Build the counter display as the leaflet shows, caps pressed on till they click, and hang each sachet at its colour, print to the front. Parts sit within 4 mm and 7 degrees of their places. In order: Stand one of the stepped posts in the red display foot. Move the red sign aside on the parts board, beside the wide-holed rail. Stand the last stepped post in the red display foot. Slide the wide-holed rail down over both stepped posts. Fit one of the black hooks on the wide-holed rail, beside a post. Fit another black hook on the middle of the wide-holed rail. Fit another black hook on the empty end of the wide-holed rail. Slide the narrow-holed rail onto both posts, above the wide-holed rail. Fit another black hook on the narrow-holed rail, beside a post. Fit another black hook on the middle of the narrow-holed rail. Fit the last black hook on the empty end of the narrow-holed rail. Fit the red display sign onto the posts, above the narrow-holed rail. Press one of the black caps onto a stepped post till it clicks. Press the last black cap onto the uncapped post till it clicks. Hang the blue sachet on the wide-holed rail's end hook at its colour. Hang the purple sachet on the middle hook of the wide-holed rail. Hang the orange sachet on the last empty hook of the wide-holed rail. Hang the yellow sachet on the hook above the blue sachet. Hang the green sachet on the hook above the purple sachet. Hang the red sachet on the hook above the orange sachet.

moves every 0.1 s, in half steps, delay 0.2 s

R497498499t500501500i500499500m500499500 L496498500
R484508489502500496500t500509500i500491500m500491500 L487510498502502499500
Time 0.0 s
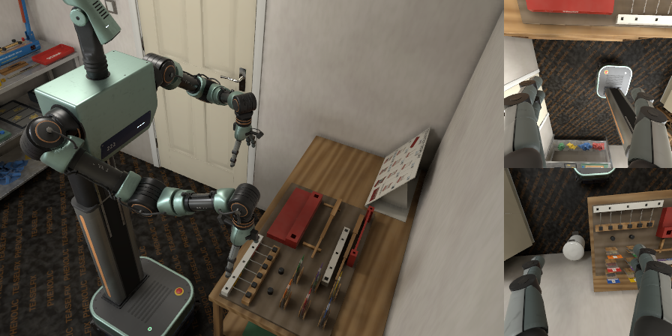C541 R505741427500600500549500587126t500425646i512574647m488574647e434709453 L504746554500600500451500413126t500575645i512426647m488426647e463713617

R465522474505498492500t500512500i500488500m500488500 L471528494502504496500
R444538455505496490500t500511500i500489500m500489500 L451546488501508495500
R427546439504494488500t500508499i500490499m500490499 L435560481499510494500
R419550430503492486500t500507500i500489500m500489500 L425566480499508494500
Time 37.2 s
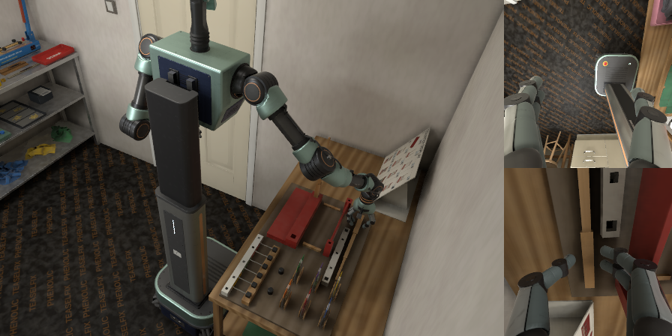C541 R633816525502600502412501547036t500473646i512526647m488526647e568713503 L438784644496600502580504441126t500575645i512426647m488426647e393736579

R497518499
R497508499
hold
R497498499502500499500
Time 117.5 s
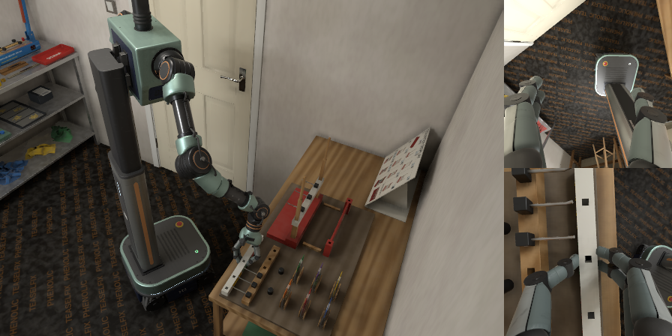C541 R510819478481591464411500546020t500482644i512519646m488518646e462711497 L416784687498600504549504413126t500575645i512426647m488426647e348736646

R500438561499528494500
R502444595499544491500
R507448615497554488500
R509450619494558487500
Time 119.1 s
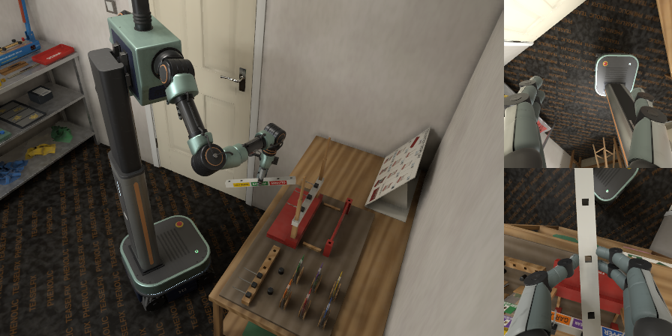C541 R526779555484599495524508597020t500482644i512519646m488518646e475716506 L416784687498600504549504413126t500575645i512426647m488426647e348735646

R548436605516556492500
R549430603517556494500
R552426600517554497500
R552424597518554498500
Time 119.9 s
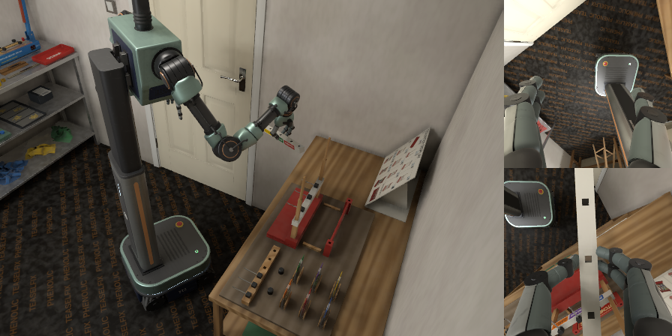C541 R548751598500597525586488549020t500482644i512519646m488518646e490727541 L416784687498600504549504413126t500575645i512426647m488426647e348735646

R559410574515556509500
R557406570513556511500
R555410563512552512500
R550418551512548512500
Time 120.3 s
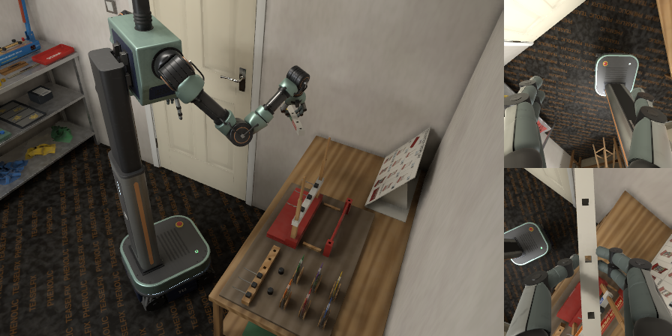C541 R561733615506594534599490511020t500482644i512519646m488518646e500721560 L416784687498600504549504413126t500575645i512426647m488426647e348735646

R538436535508536509500
R525454522506526506500
R511476510
R501492502500504500500
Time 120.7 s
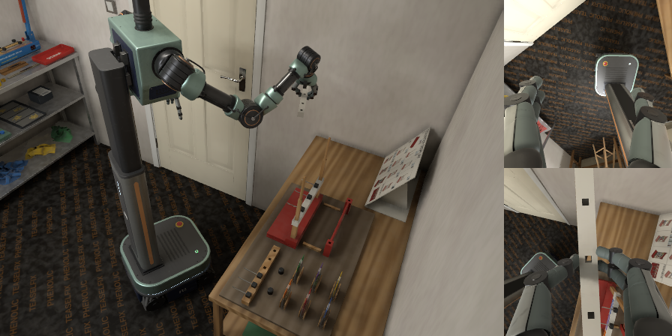C541 R572717627510592538597499477020t500482644i512519646m488518646e509710574 L416784687498600504549504413126t500575645i512426647m488426647e348735646

hold
R497498499
R497496499502500499500
B497494496
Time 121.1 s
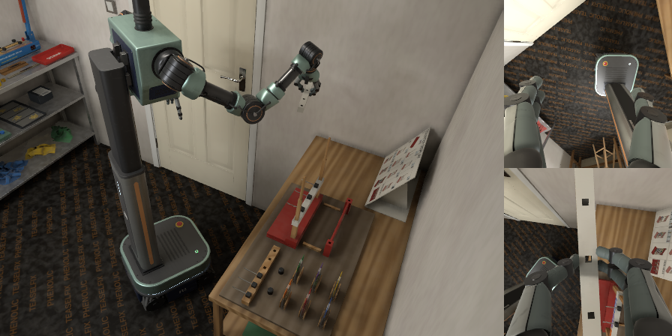C541 R574715628511592538596500471020t500482644i512519646m488518646e510707576 L416784687498600504549504413126t500575645i512426647m488426647e348735646

B491483490
B484469482
B479458476
B475450471
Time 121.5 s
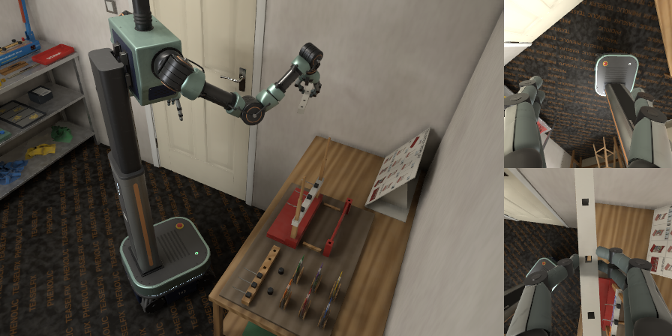C541 R574714623512592538595500470020t500482644i512519646m488518646e510708571 L417784684498600503547503412126t500575645i512426647m488426647e349735643

B471444467
B470442465
Rt500526487i500478490 B471444466
B473448469
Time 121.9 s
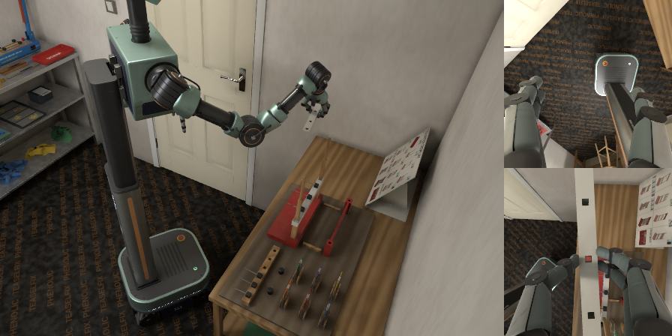C541 R578715580515591538592500461020t500482644i512519646m488518646e509708540 L426783655498600504540504408126t500575645i512426647m488426647e354735624

B477456474
B482464479
B488476485
B494488492
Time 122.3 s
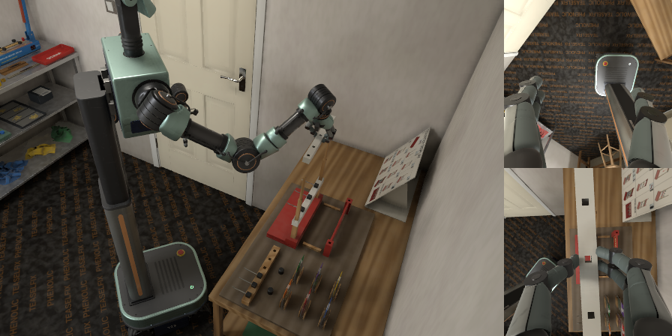C541 R577714542519591537589501454020t500482644i512518646m488518646e504708506 L432783629498600504532505405126t500575645i512426647m488426647e358735604

hold
hold
hold
hold
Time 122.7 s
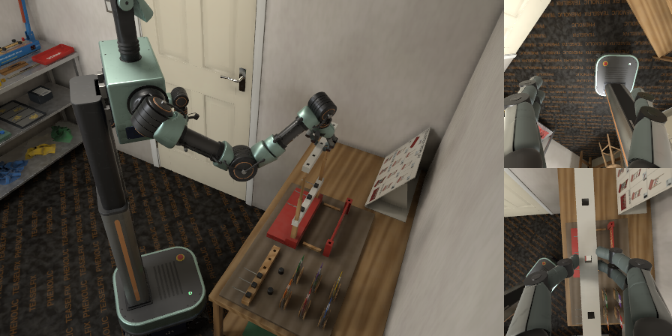C541 R576714533519591536588500452020t500482644i512518646m488518646e502708496 L434784624498600504530505405126t500575645i512426647m488426647e359735599

hold
hold
hold
hold
